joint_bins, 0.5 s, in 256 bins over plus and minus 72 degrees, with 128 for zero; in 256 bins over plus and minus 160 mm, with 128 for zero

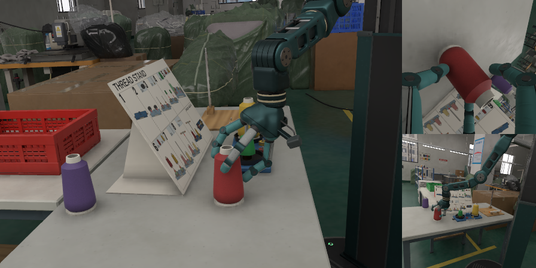R joints -18 19 55 0 -73 34, 534 93 824, 62 -18 -77, 73 -22 64, 78, tips 0 -47 153, 41 24 153, -41 24 153. Torso joints 834. Base. Camera 941 764 1145, -43 -85 -30, -88 47 -6

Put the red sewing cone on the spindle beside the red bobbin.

128 128 128 128 128 128 79 128 133 127 122 124 127 134 124 127 128 128 128 128
